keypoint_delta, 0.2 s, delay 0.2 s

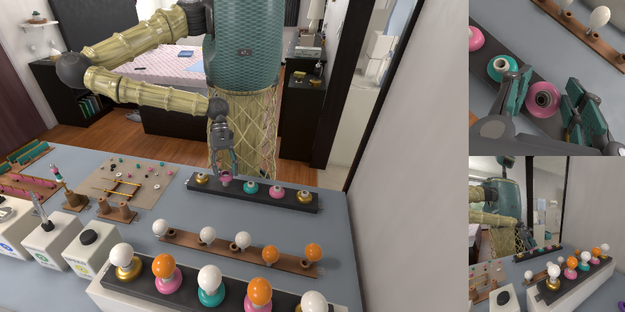R -34 563 641, 13 78 -62, -98 0 -20, 53. Camera 656, 0 61 79, 100 1 0

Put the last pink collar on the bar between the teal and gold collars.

R500509500495500499507500501
